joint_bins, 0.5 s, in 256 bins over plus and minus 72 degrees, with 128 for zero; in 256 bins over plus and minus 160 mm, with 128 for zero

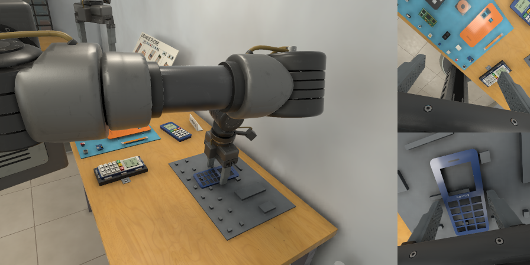R joints 90 26 -111 98 -64 -4 -6, 524 -176 876, 4 9 -99, -23 -97 -10, 68. L joints 143 40 -117 134 -69 35 -157, 381 264 1172, 0 0 -100, 39 -92 0, 110. Torso joints 772. Base. Camera 48 -606 1384, 58 64 -51, 76 -65 5

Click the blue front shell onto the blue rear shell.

128 128 128 127 128 128 128 121 128 128 128 128 128 128 128 255 128 128 128 128
